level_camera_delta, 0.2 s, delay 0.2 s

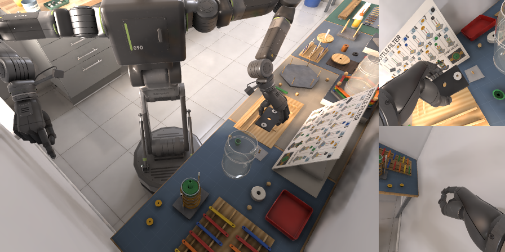R -432 580 390, 5 98 -17, 30 -18 -94, 0, tips 32 78 95, 29 110 122, 6 40 64, -10 37 59, -22 37 54. L 325 756 618, 0 100 0, -77 0 64, 63, tips 15 -7 124, 21 -85 125, 4 -86 125, -13 -86 122, -27 -83 109. Base. Camera 893, -1 79 61, 100 2 0

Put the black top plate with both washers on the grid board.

R500500500t500500500i500500500m500500501r500500500l500500501 L555571549500501500485t500485500i500507500m500505499r500502500 B500500500
